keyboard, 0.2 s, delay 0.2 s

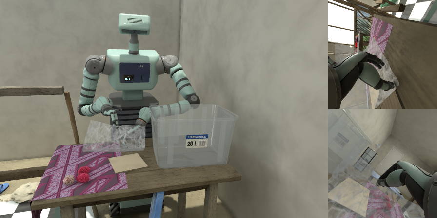R -226 356 1038, 36 79 -50, 26 -60 -75, 0, tips 11 36 105, 14 45 106, 5 38 53. L -163 496 1129, 13 87 -48, 94 5 34, 52, tips 12 -7 104, 17 -72 105, 4 -71 105. Camera 1109, 0 24 97, 100 -2 0

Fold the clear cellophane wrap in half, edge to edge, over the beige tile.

R> d1 s2 L> d4 f1 s6 x1 thumb 1 -1 0
